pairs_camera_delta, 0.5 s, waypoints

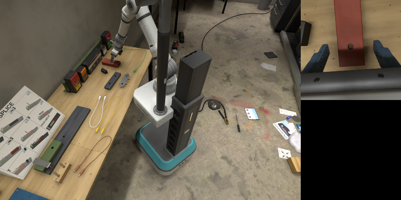R -304 -351 1469, -40 46 79, 31 -74 59, 79. Base. Camera 985, -2 -63 -77

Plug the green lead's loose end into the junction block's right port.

position x=-28 y=+27 z=+48 rotation rx=-0.5 ry=-0.1 rz=+0.1
